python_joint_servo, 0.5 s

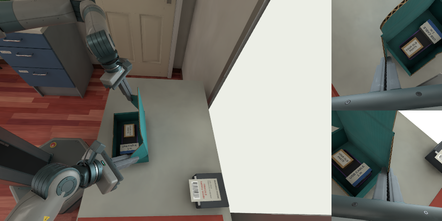R joints 79 45 -86 115 55 -55 36, 680 -108 143, 53 41 -74, 66 -75 5, 2. L joints 86 39 -83 109 76 -87 46, 640 160 167, 26 -6 -96, -41 -91 -5, 2. Torso joints 712. Base. Camera 751 -270 713, 7 55 -83, 100 -2 8
right.servo_j([1.373, 0.781, -1.506, 2.001, 0.957, -0.956, 0.625])
right.gripper.move(0.002)
left.servo_j([1.503, 0.673, -1.447, 1.903, 1.320, -1.513, 0.795])
left.gripper.move(0.002)
torso.move(0.712)
base.move(0.000, 0.000, 0.000)

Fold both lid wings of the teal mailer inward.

right.servo_j([1.054, 0.593, -1.424, 2.215, 0.127, -1.496, 1.362])
right.gripper.move(0.000)
left.servo_j([1.424, 0.566, -1.517, 2.154, 0.895, -1.702, 1.665])
left.gripper.move(0.000)
